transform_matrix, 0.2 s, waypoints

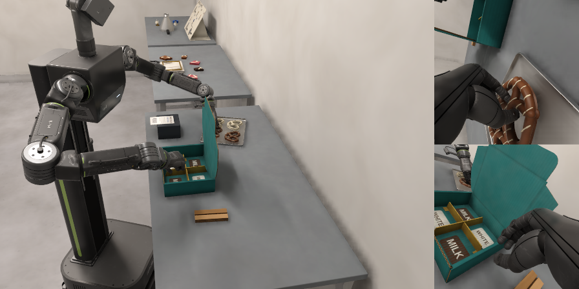R 443 -197 168, -9 32 -94, 60 77 21, 14, tips 13 26 105, 20 52 105, 6 52 105, -8 34 56, -18 33 50. L 472 325 32, 42 3 -91, -7 100 0, 5, tips 13 -26 104, 13 -50 106, 5 -37 59, -8 -34 53, -17 -33 48. Base. Camera 805 -1187 945, -17 82 -54, 97 22 3
right matrix: -0.794 0.602 -0.087 0.443 0.550 0.771 0.321 -0.197 0.260 0.207 -0.943 0.168; gripper: 0.014; thumb: 0.013 0.026 0.105; index: 0.020 0.052 0.105; middle: 0.006 0.052 0.105; ring: -0.008 0.034 0.056; little: -0.018 0.033 0.050
left matrix: -0.906 -0.071 0.418 0.472 -0.066 0.997 0.027 0.325 -0.419 -0.004 -0.908 0.032; gripper: 0.005; thumb: 0.013 -0.026 0.104; index: 0.013 -0.050 0.106; middle: 0.005 -0.037 0.059; ring: -0.008 -0.034 0.053; little: -0.017 -0.033 0.048
base: 0.000 0.000 0.000

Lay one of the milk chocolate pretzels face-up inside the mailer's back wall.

right matrix: -0.794 0.602 -0.086 0.443 0.550 0.771 0.320 -0.197 0.259 0.207 -0.943 0.168; gripper: 0.013; ring: -0.009 0.034 0.055; little: -0.017 0.033 0.050
left matrix: -0.905 -0.071 0.419 0.472 -0.066 0.997 0.025 0.325 -0.420 -0.005 -0.908 0.060; gripper: 0.000; thumb: 0.013 -0.031 0.103; index: 0.014 -0.045 0.104; middle: 0.005 -0.037 0.057; ring: -0.008 -0.035 0.051; little: -0.017 -0.033 0.047
